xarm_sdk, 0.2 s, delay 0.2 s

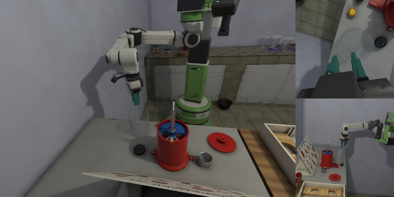R 825 -139 175, 0 0 -100, 68 73 0, 32. Base. Camera 1300 225 536, -73 -45 -51, -48 87 -7
arm.set_servo_cartesian([825.1, -139.4, 175.0, -179.9, -0.2, 137.2])
arm.set_gripper_position(290)
base.move(0.0, 0.0, 0.0)

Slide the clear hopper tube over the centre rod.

arm.set_servo_cartesian([818.7, -153.5, 146.5, -179.9, -0.1, 137.0])
base.move(0.0, -0.1, 0.0)
